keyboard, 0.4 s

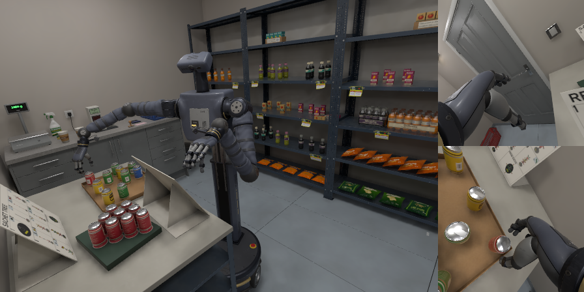R -887 568 1347, 5 98 17, -29 18 -94, 62, tips 15 8 124, 24 85 125, 6 85 126, -10 40 66, -21 39 60. L -124 366 792, -26 82 -51, 37 57 73, 96, tips 15 12 123, 21 -106 124, 4 -106 125, -13 -107 122, -28 -104 102. Base. Camera 694, -3 34 94, 100 9 0

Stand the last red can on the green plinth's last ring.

R> f36 x2 thumb 0 1 0 middle 0 -1 0
